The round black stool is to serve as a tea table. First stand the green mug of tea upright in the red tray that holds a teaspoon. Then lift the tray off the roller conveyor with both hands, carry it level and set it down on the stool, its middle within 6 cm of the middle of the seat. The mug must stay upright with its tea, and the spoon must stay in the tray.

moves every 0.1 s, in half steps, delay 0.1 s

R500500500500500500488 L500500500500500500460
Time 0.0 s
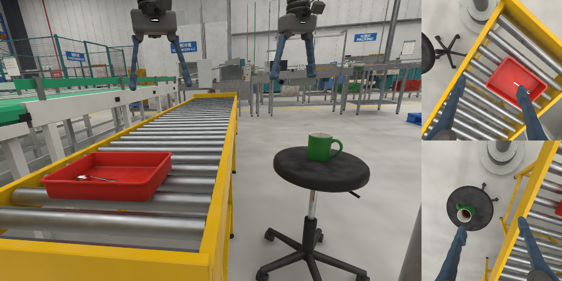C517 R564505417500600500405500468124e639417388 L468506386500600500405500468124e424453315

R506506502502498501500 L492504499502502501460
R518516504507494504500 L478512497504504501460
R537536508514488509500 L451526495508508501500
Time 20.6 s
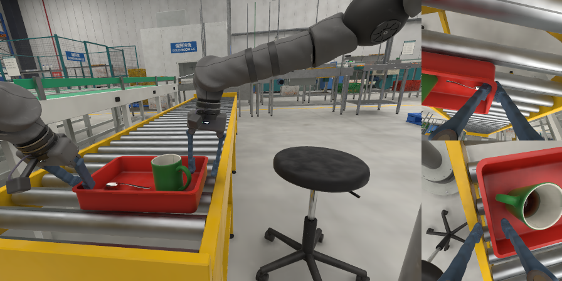C517 R491567383486599501402486513046e576478357 L415567370506587549401500512003e422471265

hold
R500500500500498500460
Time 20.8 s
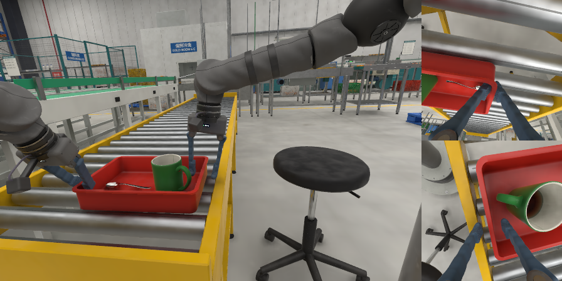C517 R491567383486599501402486513046e576478356 L415567370506587549401500512003e422471265

R500500500500498500460
R500500500500500500460
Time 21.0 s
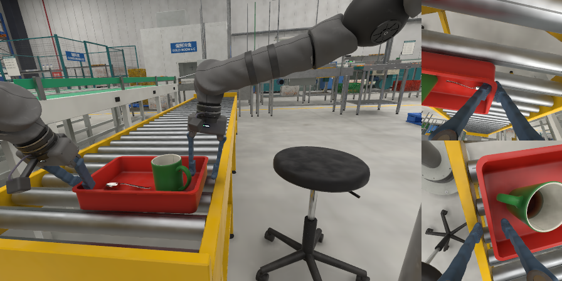C517 R491567383486599501402486512046e576478356 L415567370506587549401500512003e422471265

hold
hold
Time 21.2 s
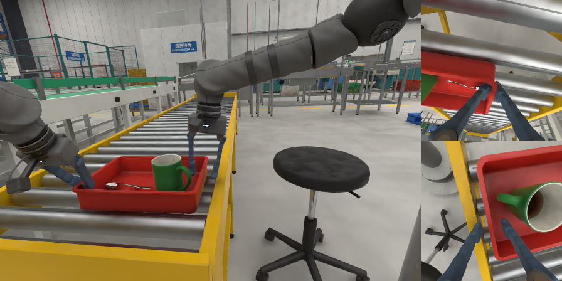C517 R491567383486599501402486512033e576478356 L415567370506587549401500512003e422471265

R500500500500500500467
hold
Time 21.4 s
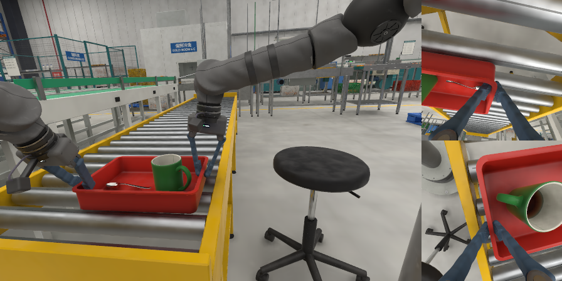C517 R491568383486599501402486512003e576478356 L415567370506587549401500512003e422471265

hold
R500498500
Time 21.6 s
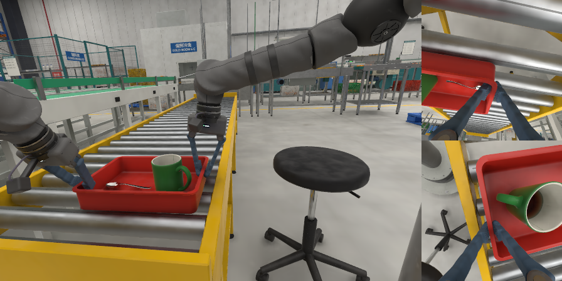C517 R491568383486599501402486512003e576478356 L415567370506587549401500512003e422471265

R500492500 L500492500
R500484500 L500484500
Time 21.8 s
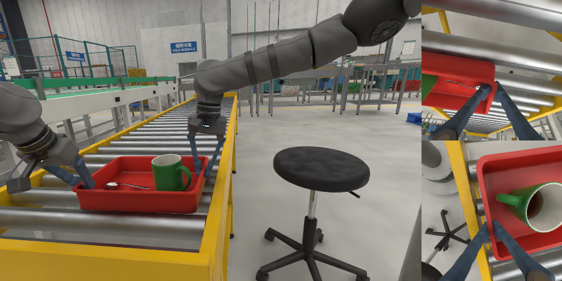C517 R491567383487599501402486512003e576478356 L415567370507587549401500513003e422471265

R499470502 L498470499
R499460502 L498462499
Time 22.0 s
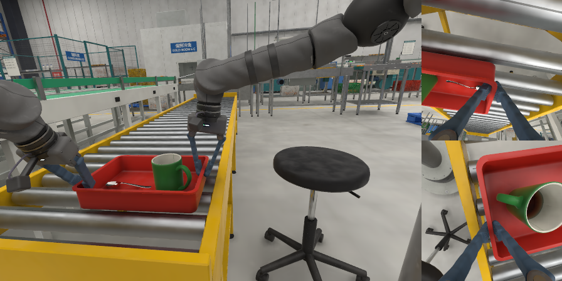C517 R491566383487599502402486512003e576478357 L415565370506587550401500513003e422470264

R499460502 L498462499
R502464501 L501468498500502500500
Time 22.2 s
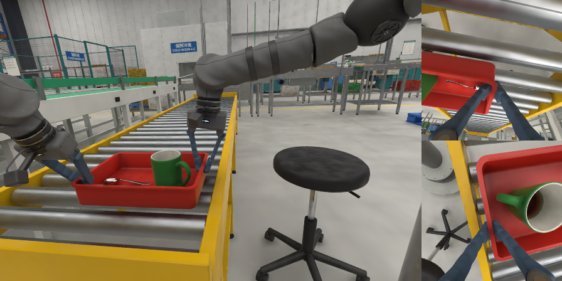C517 R491563383486599502402486512003e577478358 L415562370506587550401500512003e420468263

R502474501
hold
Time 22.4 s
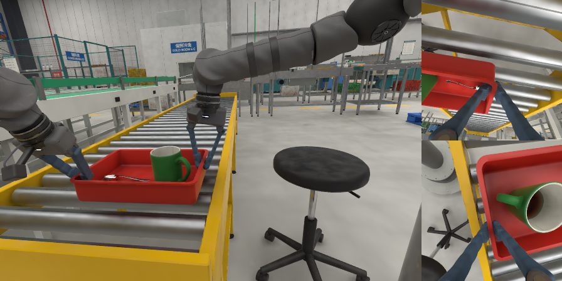C517 R491560383487599502402486512003e578477359 L415560370507587550401500512003e419467263

hold
R499496502
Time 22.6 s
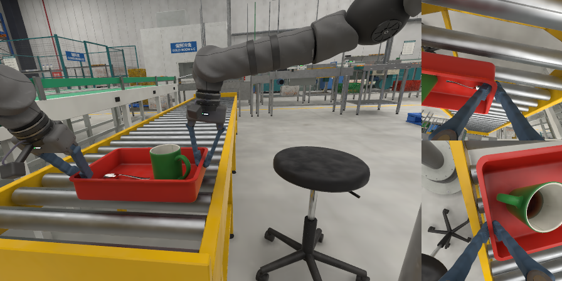C517 R491560383487599501402487512003e578477359 L415559370507587550401501513003e419466263

hold
hold
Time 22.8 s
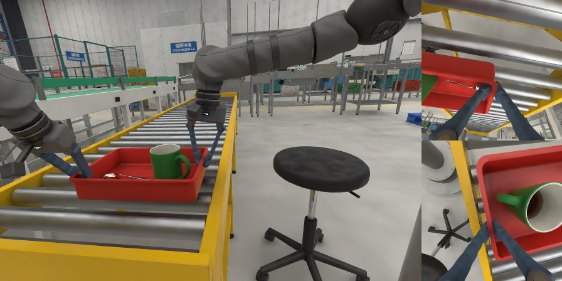C517 R491560383487599501402487512003e578477359 L415559370507587550401501513003e419466263

R508488502 L506488502
R517478505 L515478505
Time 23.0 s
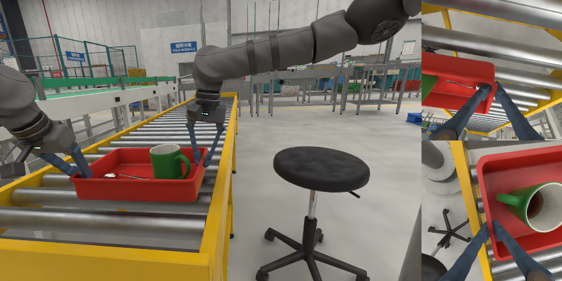C517 R491560383487599501402487512003e578477359 L415559370507587550401501513003e419466263

R539468515 L538468514
R562466524e573500536 L560466521
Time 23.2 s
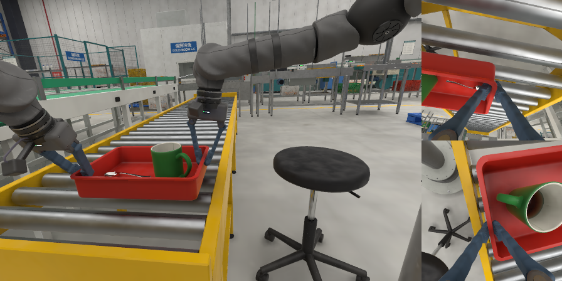C517 R493557384487599502402486512003e581477360 L417557371507587550401500513003e419466263

R592470535e599502540 L592472533
R616478543e618502538 L614480543
